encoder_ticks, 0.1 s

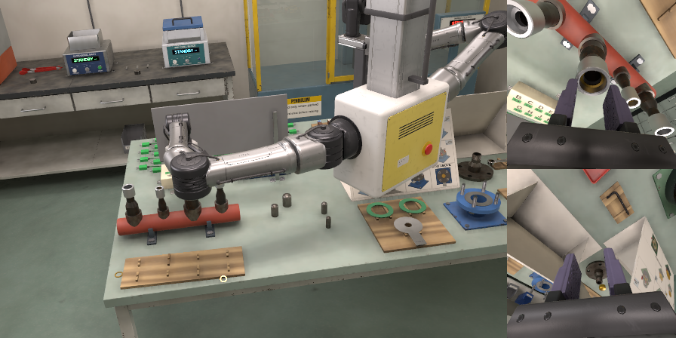R joints 17 117 -16 135 -69 74 2, 299 -420 310, 0 0 -100, 52 -85 0, 34. L joints 89 75 -88 105 90 -90 31, 463 451 226, 0 -1 -100, -1 100 -1, 37. Torso joints 340. Base. Camera -836 1116 1045, 70 -51 -50, -61 -79 -6
2246,3378,1861,3581,1260,2892,2074,34,3056,2904,1046,3248,3072,1021,2396,37,340,0,0,2048

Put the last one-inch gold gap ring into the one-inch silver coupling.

2247,3379,1860,3582,1260,2892,2074,34,3061,2930,1058,3231,3075,1009,2405,37,340,0,0,2048
